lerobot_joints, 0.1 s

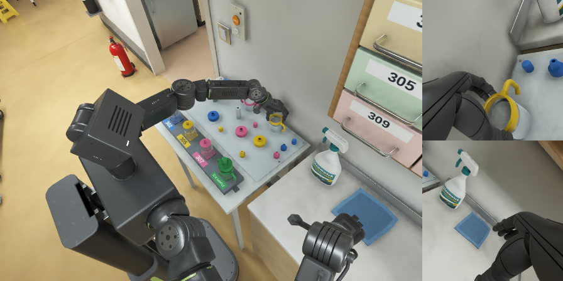R joints -64 75 91 126 87 -81 21, 376 -427 313, 0 0 -100, 100 0 0, 81, tips 13 -10 103, 18 89 104, 3 90 105, -11 90 102, -24 88 86. L joints 79 14 -96 44 98 -40 -15, 694 66 70, 0 0 -100, -76 65 0, 54, tips 13 -4 105, 20 -71 105, 5 -71 105, -8 -34 55, -18 -33 49. Torso joints 770. Base. Camera 101 -452 1009, 26 54 -80, 79 -60 -15
{"right_j1.pos": -63.9, "right_j2.pos": 75.3, "right_j3.pos": 91.2, "right_j4.pos": 125.6, "right_j5.pos": 86.8, "right_j6.pos": -80.8, "right_j7.pos": 21.2, "right_grip.pos": 100, "right_thumb_x.pos": 12.5, "right_thumb_y.pos": -10.3, "right_thumb_z.pos": 103.3, "right_index_x.pos": 17.8, "right_index_y.pos": 89.0, "right_index_z.pos": 104.3, "right_middle_x.pos": 3.3, "right_middle_y.pos": 89.6, "right_middle_z.pos": 105.3, "right_ring_x.pos": -10.6, "right_ring_y.pos": 89.9, "right_ring_z.pos": 102.2, "right_little_x.pos": -23.7, "right_little_y.pos": 87.8, "right_little_z.pos": 85.8, "left_j1.pos": 78.5, "left_j2.pos": 14.4, "left_j3.pos": -96.1, "left_j4.pos": 44.2, "left_j5.pos": 98.0, "left_j6.pos": -39.5, "left_j7.pos": -15.4, "left_grip.pos": 67, "left_thumb_x.pos": 12.5, "left_thumb_y.pos": -4.3, "left_thumb_z.pos": 104.7, "left_index_x.pos": 20.1, "left_index_y.pos": -70.7, "left_index_z.pos": 105.3, "left_middle_x.pos": 5.0, "left_middle_y.pos": -71.1, "left_middle_z.pos": 105.3, "left_ring_x.pos": -8.0, "left_ring_y.pos": -33.9, "left_ring_z.pos": 54.8, "left_little_x.pos": -17.9, "left_little_y.pos": -33.0, "left_little_z.pos": 49.3, "t1.pos": 769.6, "forward.pos": 0.0, "left.pos": 0.0, "turn_left.pos": 0.0}

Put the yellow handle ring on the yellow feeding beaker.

{"right_j1.pos": -63.6, "right_j2.pos": 75.5, "right_j3.pos": 91.7, "right_j4.pos": 125.5, "right_j5.pos": 87.1, "right_j6.pos": -81.4, "right_j7.pos": 21.3, "right_grip.pos": 100, "right_thumb_x.pos": 12.5, "right_thumb_y.pos": -10.3, "right_thumb_z.pos": 103.3, "right_index_x.pos": 17.8, "right_index_y.pos": 89.0, "right_index_z.pos": 104.3, "right_middle_x.pos": 3.3, "right_middle_y.pos": 89.6, "right_middle_z.pos": 105.3, "right_ring_x.pos": -10.6, "right_ring_y.pos": 89.9, "right_ring_z.pos": 102.2, "right_little_x.pos": -23.7, "right_little_y.pos": 87.8, "right_little_z.pos": 85.8, "left_j1.pos": 87.9, "left_j2.pos": 25.1, "left_j3.pos": -101.2, "left_j4.pos": 64.0, "left_j5.pos": 95.3, "left_j6.pos": -41.2, "left_j7.pos": -2.7, "left_grip.pos": 47, "left_thumb_x.pos": 13.4, "left_thumb_y.pos": -28.4, "left_thumb_z.pos": 101.6, "left_index_x.pos": 19.1, "left_index_y.pos": -59.3, "left_index_z.pos": 104.3, "left_middle_x.pos": 5.0, "left_middle_y.pos": -60.1, "left_middle_z.pos": 103.3, "left_ring_x.pos": -8.0, "left_ring_y.pos": -33.9, "left_ring_z.pos": 52.4, "left_little_x.pos": -17.4, "left_little_y.pos": -33.0, "left_little_z.pos": 47.4, "t1.pos": 766.6, "forward.pos": 0.0, "left.pos": 0.2, "turn_left.pos": 0.0}
